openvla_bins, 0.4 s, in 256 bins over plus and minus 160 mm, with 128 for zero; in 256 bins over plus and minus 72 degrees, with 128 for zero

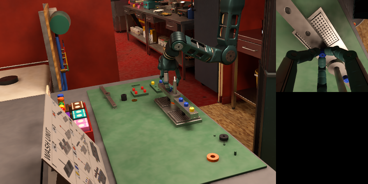R 152 -23 1381, 11 92 37, 63 23 -75, 12, tips 0 -13 151, 13 8 152, -13 7 151. Base. Camera 1487, -9 -93 -37

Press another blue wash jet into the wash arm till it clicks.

129 145 134 128 128 128 29 128 128 128 128 128 128 128 128 128 128 128 128
